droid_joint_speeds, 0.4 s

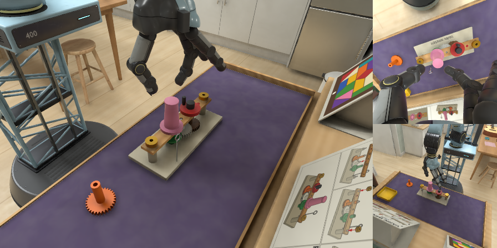R joints 26 27 22 106 -14 49 -61, 685 -91 1013, 0 0 -100, 43 90 0, 45, tips 0 -35 176, 30 125 156, 0 33 178, -30 125 156. Torso joints 492. Camera 934 -464 1277, -35 67 -65, 87 49 4

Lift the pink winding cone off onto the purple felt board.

[-0.04, 0.02, -0.01, -0.01, 0.00, -0.03, 0.08, 0.71, 0.000, 0.000, 0.000, 0.000, 0.000, 0.000, 0.000, 0.000, 0.000, 0.000, 0.000, 0.000, 0.000]
